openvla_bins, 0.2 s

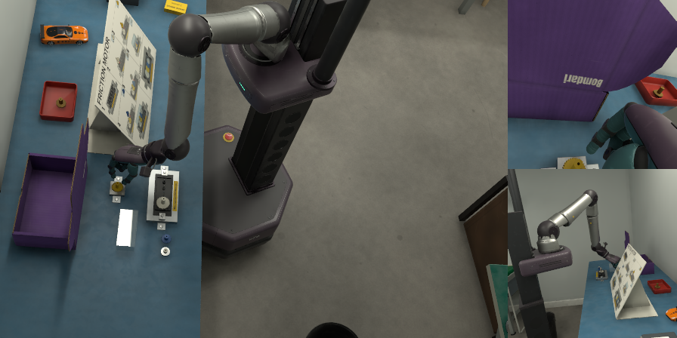R -390 26 1836, -37 65 67, -86 -50 2, 10, tips 15 29 124, 15 65 126, 7 44 74, -10 40 66, -21 39 59. Base. Camera 1730, 20 -47 -86

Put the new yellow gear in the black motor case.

127 130 129 128 128 128 26 128 128 128 128 128 128 128 128 128 128 128 128 128 128 128 128 128 128
